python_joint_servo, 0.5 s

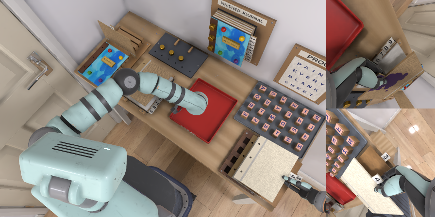R joints 13 80 -14 77 -82 103 -132, 408 -431 81, 7 99 -8, -1 -8 -100, 0, tips 12 35 104, 18 46 104, 5 45 105. L joints 99 11 -115 67 140 -139 33, 477 150 64, 6 99 14, 0 -14 99, 0, tips 12 -34 104, 20 -43 105, 5 -45 104. Torso joints 243. Base. Camera 163 -223 1029, 24 29 -92, 54 -83 -12
right.servo_j([0.235, 1.395, -0.245, 1.339, -1.432, 1.798, -2.299])
right.gripper.move(0.000)
right.move_thumb(0.012, 0.035, 0.104)
right.move_index(0.018, 0.046, 0.104)
right.move_middle(0.005, 0.045, 0.105)
left.servo_j([1.734, 0.196, -2.012, 1.163, 2.446, -2.435, 0.569])
left.gripper.move(0.000)
left.move_thumb(0.012, -0.034, 0.104)
left.move_index(0.020, -0.043, 0.105)
left.move_middle(0.005, -0.045, 0.104)
torso.move(0.243)
base.move(0.000, 0.000, 0.000)

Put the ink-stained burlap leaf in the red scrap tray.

right.servo_j([0.233, 1.399, -0.242, 1.342, -1.429, 1.799, -2.298])
right.move_thumb(0.015, 0.072, 0.079)
right.move_index(0.015, 0.028, 0.094)
right.move_middle(0.003, 0.024, 0.091)
left.servo_j([1.840, 0.354, -1.785, 1.318, 2.466, -2.375, 0.514])
left.move_thumb(0.020, -0.073, 0.075)
left.move_index(0.014, -0.023, 0.094)
left.move_middle(0.004, -0.027, 0.094)
torso.move(0.242)
